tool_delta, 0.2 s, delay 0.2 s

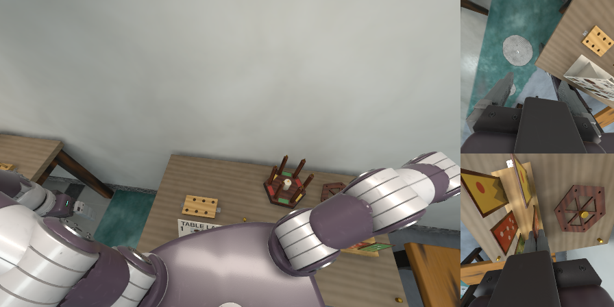R 530 837 235, 1 100 1, 16 -1 99, 6. L -481 613 173, 1 100 -1, 98 0 21, 94. Base. Camera 1019, 0 83 56, 100 0 0

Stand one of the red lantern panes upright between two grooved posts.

R543565438501501536494 L501500500500500500500 B500500500
